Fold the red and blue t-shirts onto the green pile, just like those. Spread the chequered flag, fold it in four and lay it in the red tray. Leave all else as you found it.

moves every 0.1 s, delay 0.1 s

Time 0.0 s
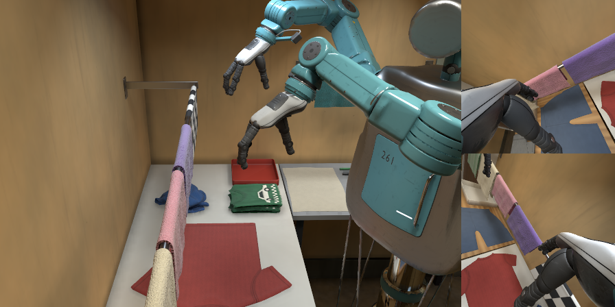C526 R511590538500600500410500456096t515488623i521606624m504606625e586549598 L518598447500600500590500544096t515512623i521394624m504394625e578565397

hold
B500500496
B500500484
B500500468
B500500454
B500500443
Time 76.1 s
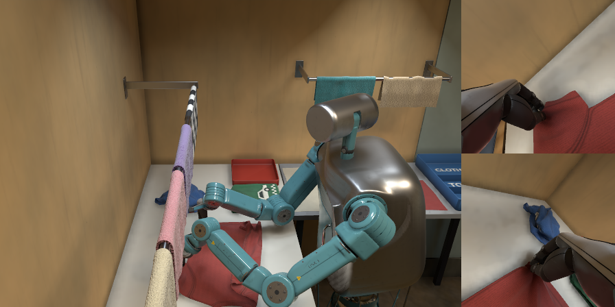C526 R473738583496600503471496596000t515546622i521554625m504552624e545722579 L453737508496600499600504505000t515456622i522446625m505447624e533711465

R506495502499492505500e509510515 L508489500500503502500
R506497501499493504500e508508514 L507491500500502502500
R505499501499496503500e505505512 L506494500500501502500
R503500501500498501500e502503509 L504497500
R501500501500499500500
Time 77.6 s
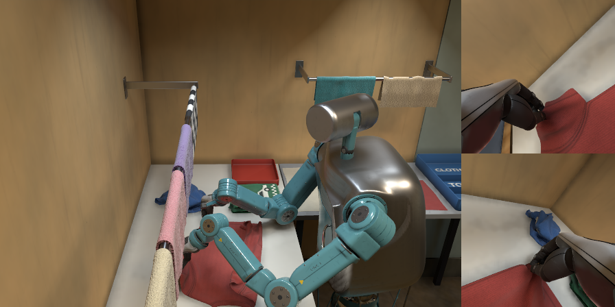C526 R476736584487599500460495591000t515546622i521554625m504552624e549727587 L457731508492600500600508501000t515456622i522446625m505447623e535712462

R500501500e508489501 L500501500e507489501
Re509487501 Le508488502
Re510484501 Le509485502
Re511482501 Le510483502
Re511481501 Le510482502
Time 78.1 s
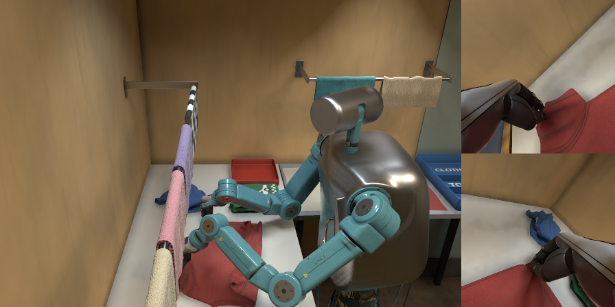C526 R476736584488599500460495591000t515546622i521554625m504552624e554719587 L457732508492600500600508501000t515456622i522447625m505447623e539704463

Re510481501 Le509482503
Re509481501 L500500500e508483503
R500500500e508482501 Le507484504
Re506484500 Le506486503
R500499500e505488500 Le505488502
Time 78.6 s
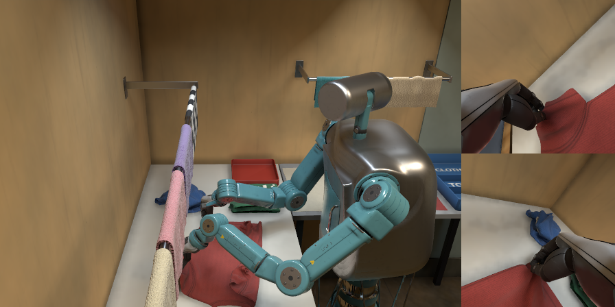C526 R476736584488599500460495591000t515546622i521554625m504552624e558709587 L457732508492600500600508501000t515456622i522447625m505447623e543695464

Re504491500 L500499499
hold
hold
hold
L500499500
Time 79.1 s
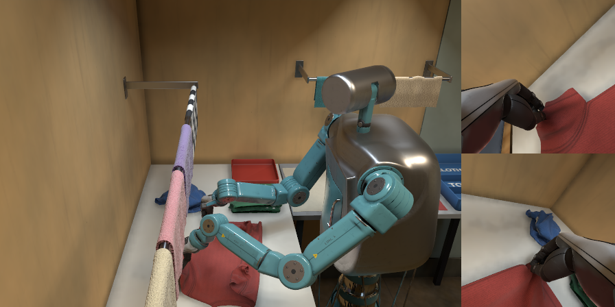C526 R476736584488599500460495591000t515546622i521554625m504552624e559707587 L457732508492600500600508501000t515456622i522447625m505447623e544693465

hold
hold
R501499500500499501500 L502498500500501501500
R502498500e502501508 L504495499
R504497500500498502500e502502512 L507492499500502502500
R505495499501497503500e504503512 L509489499500502502500
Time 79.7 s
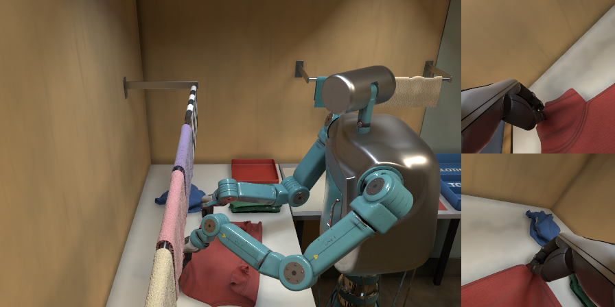C526 R476736584487599500459494591000t515546622i521554625m504552624e559707589 L458731508491600500600509500000t515456622i522447625m505447623e544694464

R507495499501495503500 L513487499500503503500
R508495499501495503500 L515485498500503504500
R509495499501495504500 L518486498500504504500
R509495499501495505500 L519486498500504505500
R510495499501495505500 L521488497500503505500
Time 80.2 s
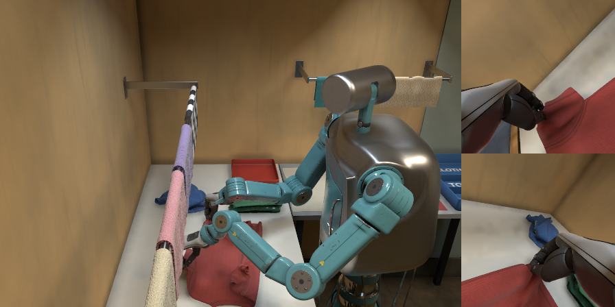C526 R479733583481598500453490587000t515546622i521554625m504552624e563710594 L464724507485599501599515495000t515456622i522447625m505447623e549696457

R511496499501495506500 L522488497501503505500
R511496499501495506500 L523490498501503506500
R511497499501495506500 L523492498501503506500
R511499499501495506500 L523498498500503505500
R511502499501495505500 L522503497500503505500
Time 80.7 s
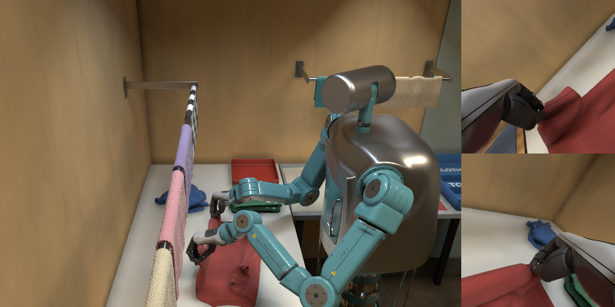C526 R485731582470596500446483583000t515546622i521554625m504552624e572713598 L476718506474597503596526489000t515456622i522447625m505447623e557700449

R510505499502496505500e514503514 L521510498501503505500
R510507499502496505500e512502517 L520514497501503505500
R509507499501496506500e513502516 L520516498501502505500
R509508499501496505500 L521516498501502505500
R509508499501497505500 L521516498500502505500
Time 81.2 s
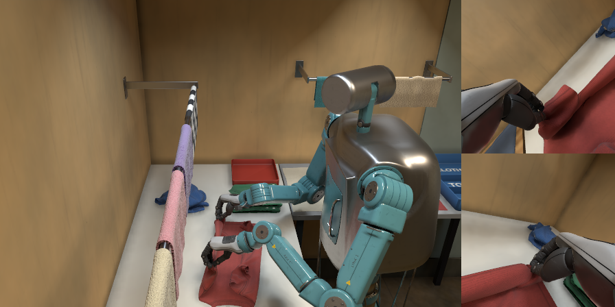C526 R490733582461592500442476578000t515546622i521553625m504552624e579715606 L486723505465594505592535485000t515456622i522447625m505447623e570703442

R508508499501498504500 L520516499500502504500
R507507500501498504500 L518516499501502504500
R506506500501498504500 L516515498501502504500
R505506500500499504500 L514513498501501503500
R504505500500500503500 L512511499501501502500e514500495
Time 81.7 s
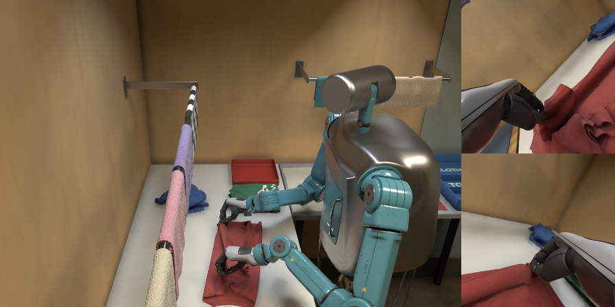C526 R494737581454589500440469574000t515546622i521553625m504552624e587716610 L497731504458590508589543482000t515456622i522447625m505447623e584706437

R503504500500499502500 L508509499500501502500e509499496
R502503500 L505506499
L503503500
L501501500
hold
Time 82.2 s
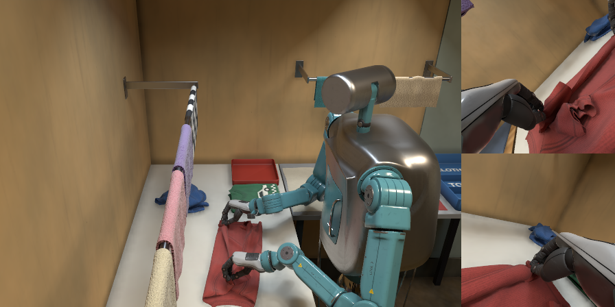C526 R495739581451587499441468574000t515546622i521553625m504552624e588716611 L500735504456589509587545481000t515456622i522447625m505447623e587706436

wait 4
Rt504525486i498480490m501492496 L501500500t504474487i498521490
Rt502514493i499488494m500496498 L502500500t503485493i498513494m500504498
R501500500t501495500i499502499m500505501 L503500500t501503500i500499499m499495501
Rt500491502i499504501 L505499501t501507502i501496500m499496502
R503498500t500484503i499510501m500511502 L508499502500501499500t501514502i500490500m500490502
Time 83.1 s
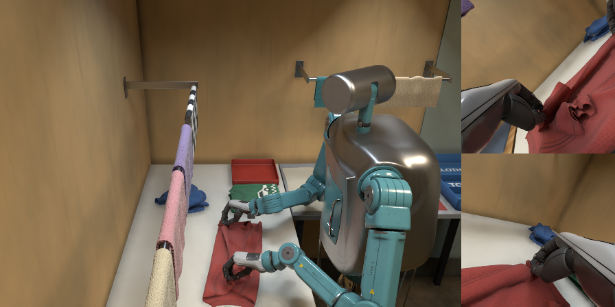C526 R495739581451587499441468574000t515543622i522556625m504555624e588716611 L501735504456589509587545481000t514458622i521445625m504444624e588706436

R503497500t500488502i500506501m500505501 L511499503500502498500t501511502i500493500m500496501
R504496500t500490501i500508500m500507501 L512498504500502497500t500510501i500492500m500493500
R504495500501500500500t500495500m500505500 L512498505500502497500t500505500m500495500
R504495500501499499500m500504500 L511498505499503497500m500496500
R504495500501498497500 L509498504499503497500
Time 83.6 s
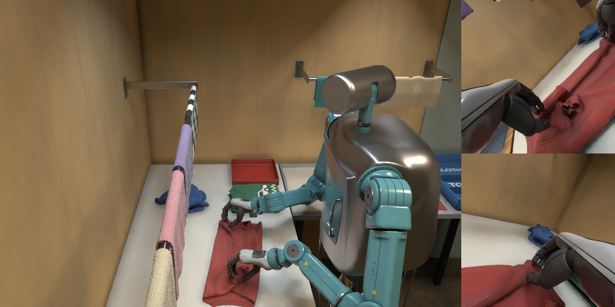C526 R497737581451587500441467573022t515528625i521566625m504565626e589716611 L507734505460591510588541479022t515472624i521435625m504435625e589705435

R503495501502497496500 L508498504499503497500
R502495501502497496500 L508498504499503497500
R503495501502496495500 L508498505499503497500
R503494500502496495500 L507498505500503497500
R503494500502497496500 L507498504500503497500
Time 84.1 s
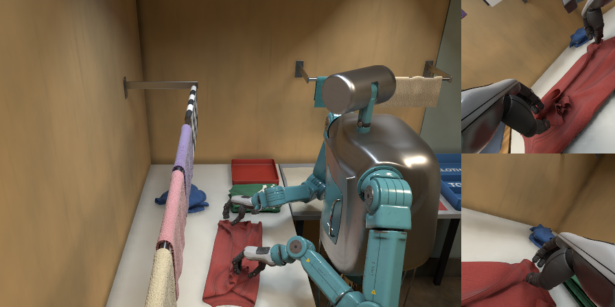C526 R499734582459591500433470568024t515528625i521566625m504566626e588715613 L512733508466593510589536472023t515473624i521434625m504434625e588704434

R502495500502497496500 L506498504499503497500
R502495501501497495500 L505498505499503497500
R502495502502496495500 L503497505499503497500i500499500
R504492502502492495500 L501494505499505497500
R505490503503488495500e496494519 L500491504498508496500
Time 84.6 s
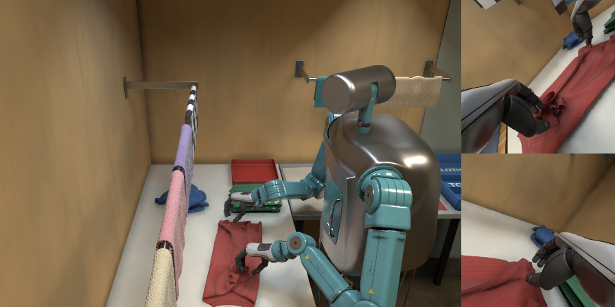C526 R500731582466594500427473563024t515528625i521566625m504566626e587715614 L514732510471595511589531467024t515473624i521434625m504434625e586704434

R505489504503486495500e495492523 L499489505498509496500
R505489505503486495500t500499500 L498490506498509496500m500499500
R506489504503486495500 L497491506498509496500
R506490504503486495500 L496490506497509496500
R506491504503486495500 L496490507498509496500
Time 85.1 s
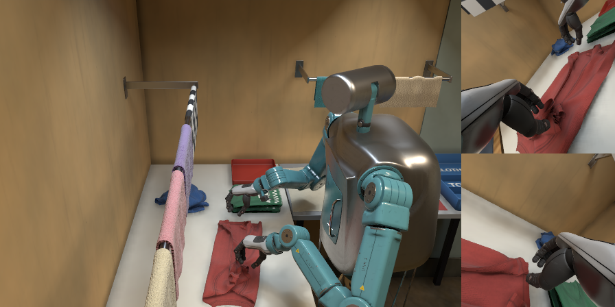C526 R504726584475597498412478541024t515527625i521566625m504566626e585711624 L513727513479597511585523452024t515473624i521433625m504433625e577700432

R506492504503486495500i500501500m500501500 L496491508498509496500t500501500
R507492504503485494500 L496492509498509497500
R507492504503485494500 L495492510498509497500
R507494504503486495500 L495493509498509496500
R506495503503486495500 L495493509498509496500
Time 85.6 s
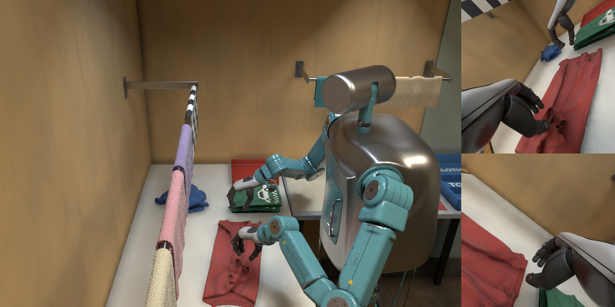C526 R507722586485599498402485516025t515527625i521567625m504567626e583706634 L511722517487599509577516438025t515473624i521433625m504433625e567696433

R507496503503486495500 L495494510498509496500
R507496503502486496500 L495494511498509497500
R508496504501485497500 L495495511498509498500
R508497503501485498500 L495495512498510499500
R508497503501485498500e503481522 L493495513498510499500
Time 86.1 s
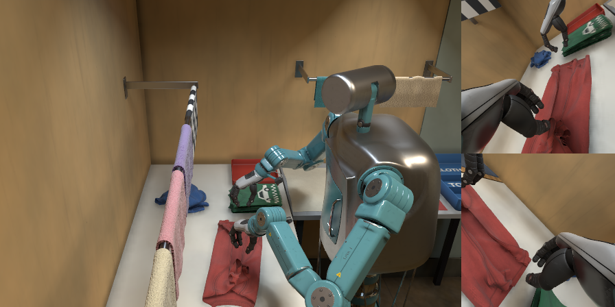C526 R511719588492600500401492489026t515527625i521567625m504567626e583699643 L509719523494600507566509426025t515473624i521433625m504433625e558693437

R509498503500485498500 L493495514498510498500
R509497504500484498500 L492495514498509498500
R509498504500484498500 L492495515498509499500
R509498503501485498500 L491496516498509499500
R509499503501485498500 L491497517498510499500
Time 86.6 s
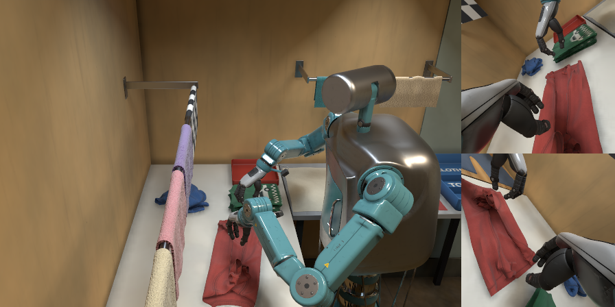C526 R516718589495600499408495462026t515527625i521567625m504567626e585689654 L505717530497600504552505415025t515473624i521433625m504433625e549689444

R509499503500485498500 L491497517499510499500
R509499503500486498500 L491497516499509499500
R508499502500488498500 L492497514499507499500
R506499502500490499500 L494498512499506499500
R505500501500493499500 L496499509499504499500
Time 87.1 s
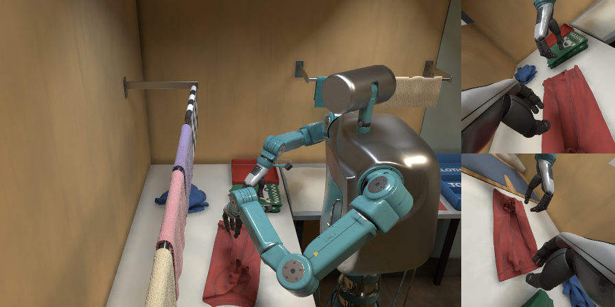C526 R521718590499600499420499440026t515527625i521567625m504567626e586680660 L501715538500600501538501408025t515473624i521433625m504433625e541686453

R504500501500495499500 L497500506499503500500
L498500503
hold
hold
L500500498500498500500
L501500496500496500500i500499500
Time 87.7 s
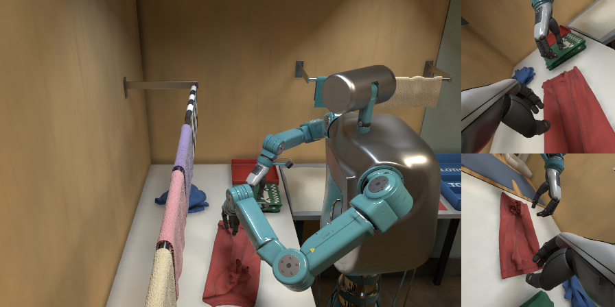C526 R522718591499600499424499435026t515527625i521567625m504567626e587677662 L500715541500600500535500406025t515473624i521433625m504433625e539685456

L502500494500493500500t501496499i500502499m500502499
L502501492500490500500t500498500i500501500m500502500
L503502490500487500500t500497500i500501500m500501500e506503490
L504503488500485500500t501490498i499505499m500503499
L504504487500484500500t500498500i500503500m500502500
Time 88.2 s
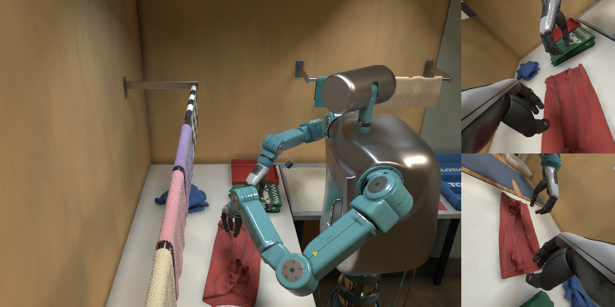C526 R522718591499600499424499436026t515527625i521567625m504567626e587677662 L501716537500600500548500412022t515471624i521434625m504435625e542686453

L504506487500483500500t500496499i500502500m500502500
L505507487500483500500t501489496i500507498m500505498
L505508487500483500500t500499501i500502501m500504500
L505508487500483500500i500501501
L506509487500483500500t499505502i500498501m500499501
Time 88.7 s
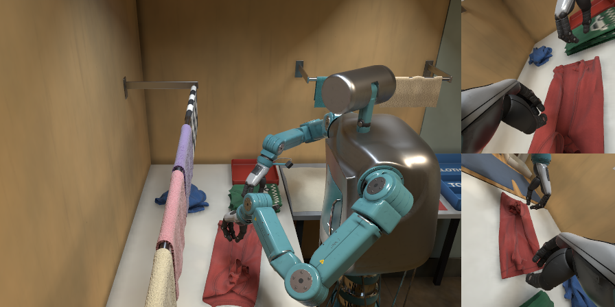C526 R522718591499600499424499436026t515527625i521567625m504567626e587677662 L503719530500600501574501433007t516462623i521440625m504440624e549691448

L506509487500483500500t501490497i500508498m500504499
L506510487499483499500t499500500i500502500m500501500
L506511488499483499500t500496499i500503499m500502500
L506511488500483500500t499505502i500498501m500500501
L506513488500483500500t500501500i500501500
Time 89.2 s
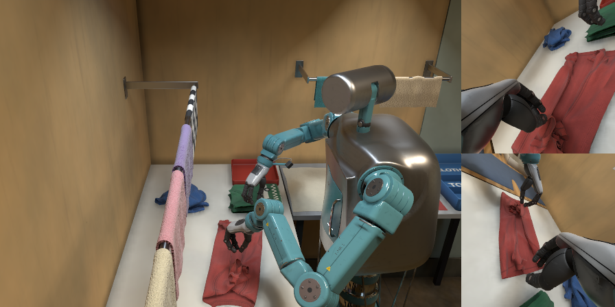C526 R522718591499600499424499436026t515527625i521567625m504567626e587677662 L506724523500600500590500456003t515461623i521443624m504442625e554696447

L506515489499484500500t501493498i500505499m500503499
L506515491499486500500t500501500i500499500m500501500
L505512492500489500500t500496499i500501499m500502499
L503509494500492500500t499504502i500498501m500500501e505503499
L502506496500495500500t500499500i500501500m500501500
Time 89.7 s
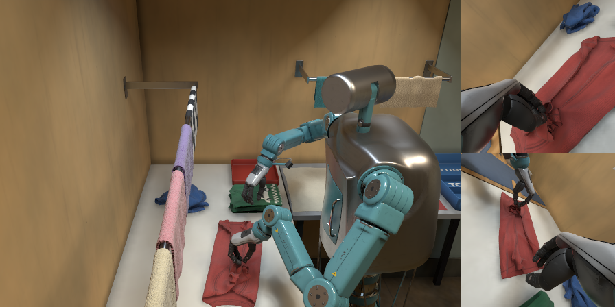C526 R522718591499600499424499436026t515527625i521567625m504567626e587677662 L509730518500600500598500482001t516460623i521444624m504444625e560701447

L501503498499497500500t501494498i500505499m500502499
Lt500502501i500500501m500499500
L500500501500500500500i500498501
Lm500499501
hold
